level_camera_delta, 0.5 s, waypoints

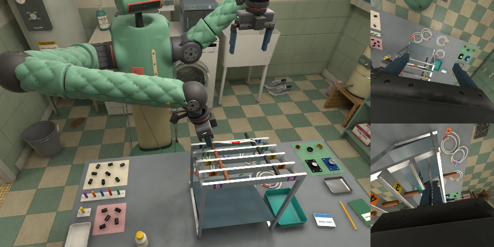R 82 568 531, 30 95 3, -11 0 99, 4. L 219 323 747, 0 100 0, 98 0 20, 110. Camera 1663, 0 67 74, 100 0 0

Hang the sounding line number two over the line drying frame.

R500501500500500500496 L500500500500500500500
